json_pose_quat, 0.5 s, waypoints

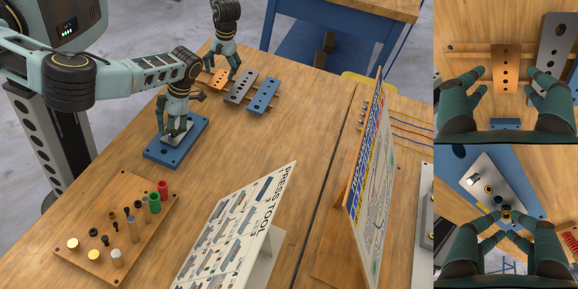R 409 -30 68, -14 -19 -97, 80 -60 0, 12, tips 19 -13 131, 19 15 131, -19 8 128, -19 -8 128. L 418 314 62, 0 0 -100, 100 0 0, 66, tips 19 41 131, 19 -41 132, -19 -41 131, -19 41 130. Camera 791 -629 803, -24 62 -74, 90 43 7
{"right": {"position": [0.409, -0.030, 0.068], "rotation": [0.055, 0.888, 0.444, -0.108], "gripper": 0.012, "thumb": [0.019, -0.013, 0.131], "index": [0.019, 0.015, 0.131], "middle": [-0.019, 0.008, 0.128], "ring": [-0.019, -0.008, 0.128]}, "left": {"position": [0.418, 0.314, 0.062], "rotation": [0.001, 0.706, 0.708, 0.000], "gripper": 0.066, "thumb": [0.019, 0.041, 0.131], "index": [0.019, -0.041, 0.132], "middle": [-0.019, -0.041, 0.131], "ring": [-0.019, 0.041, 0.130]}}

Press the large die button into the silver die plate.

{"right": {"position": [0.408, -0.031, 0.063], "rotation": [0.055, 0.888, 0.444, -0.107], "gripper": 0.000, "thumb": [0.019, -0.008, 0.129], "index": [0.019, 0.005, 0.128], "middle": [-0.019, 0.007, 0.128], "ring": [-0.019, -0.007, 0.128]}, "left": {"gripper": 0.067, "index": [0.019, -0.042, 0.132], "middle": [-0.019, -0.042, 0.131]}}
